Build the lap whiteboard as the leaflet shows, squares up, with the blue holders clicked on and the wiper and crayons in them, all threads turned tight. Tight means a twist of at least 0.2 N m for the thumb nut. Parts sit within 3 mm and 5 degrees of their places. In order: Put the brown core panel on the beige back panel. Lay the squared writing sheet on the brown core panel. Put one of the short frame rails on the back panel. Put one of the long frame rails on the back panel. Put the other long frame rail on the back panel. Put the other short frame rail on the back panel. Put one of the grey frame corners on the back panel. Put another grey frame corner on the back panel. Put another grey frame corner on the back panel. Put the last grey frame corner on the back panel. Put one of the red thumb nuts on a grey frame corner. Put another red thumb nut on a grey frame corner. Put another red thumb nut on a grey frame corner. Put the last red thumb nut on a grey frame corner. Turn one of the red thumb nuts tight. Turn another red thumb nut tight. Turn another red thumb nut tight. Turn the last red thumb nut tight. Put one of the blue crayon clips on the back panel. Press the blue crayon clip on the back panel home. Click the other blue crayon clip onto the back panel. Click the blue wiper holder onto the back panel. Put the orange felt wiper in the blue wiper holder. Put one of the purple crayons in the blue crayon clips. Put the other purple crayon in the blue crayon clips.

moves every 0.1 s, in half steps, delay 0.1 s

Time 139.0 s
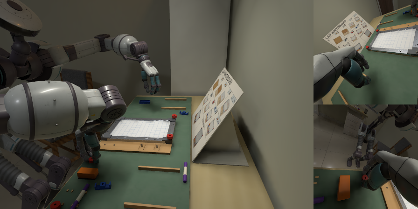C519 R438604413501600500422501563018t521536654i534574655m509575655e374533337 L488582539499600500433500575028t522466653i534418654m509418654e401520649

R500500500t501511497m500496498
R500486502
R501466504i499495498m499495498e500486500
R500442516500506500500e498472500
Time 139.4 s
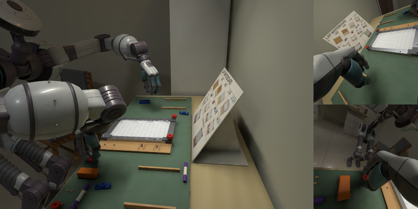C519 R438603413501600500422501563016t521539653i534576655m509575655e374532337 L488582539499600500433499575028t522466653i534418654m509418654e401520649

R503432536500516500500t500508498
R507448576500534500500
R510478612500548502500e526486514
R512494630500556502500e533486520
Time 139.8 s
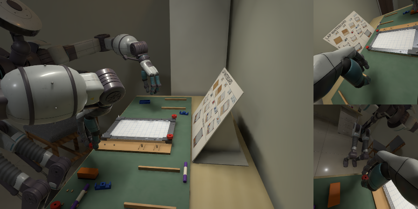C519 R439591424501600499434501575015t521539653i534575654m509574655e377527339 L487582539499600500433499575028t522466653i534418654m509418654e401520649

R515498635502558500500e535486521
R513500635502558498500e538492523
R511502634502558498500e542486528
R513498634504560497500e543470532
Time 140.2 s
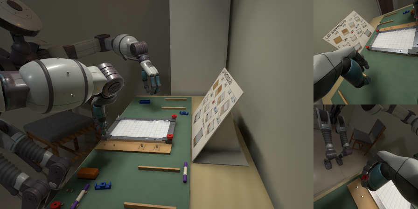C519 R442591451499600498468502595015t521539653i534575654m509574655e386524344 L488582539499600500433499575028t522466653i534418654m509418654e401520649

R511500634504560497500e548458540
R510500628504556497500e553452549
R511500622504552497500e557444559
R510502612503548495500e556436567
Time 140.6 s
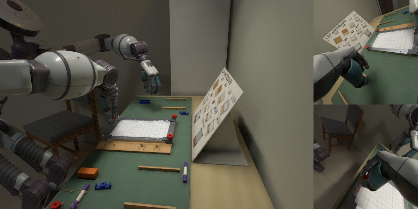C519 R445591477498600499509502600015t521539653i534575654m509574655e398513355 L488582539499600500433499575028t522466653i534418654m509418654e401520649

R509504604503546495500e553428573
R506504584503536495500e544438568
R506508554504524497500e529464546
R504510526502512498500e515486522
